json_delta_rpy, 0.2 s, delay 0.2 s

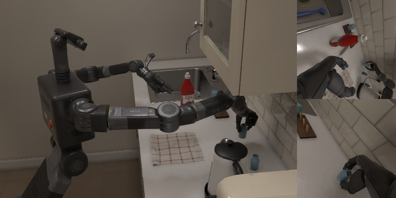R 705 -397 999, -2 4 -100, 100 8 -2, 30, tips 15 23 124, 24 68 125, 7 69 125, -10 41 57, -22 41 52. L 540 16 1099, 0 -100 0, -64 0 77, 64, tips 15 -7 124, 23 -86 126, 6 -86 125, -10 -40 66, -22 -39 59. Base. Camera -328 -1443 1875, 41 79 -45, 88 -48 -4

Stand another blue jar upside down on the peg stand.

{"right": {"position": {"x": -11.7, "y": 26.2, "z": 7.6}, "rotation": {"roll": 5.9, "pitch": 3.7, "yaw": -3.4}, "grip": 0.16}}
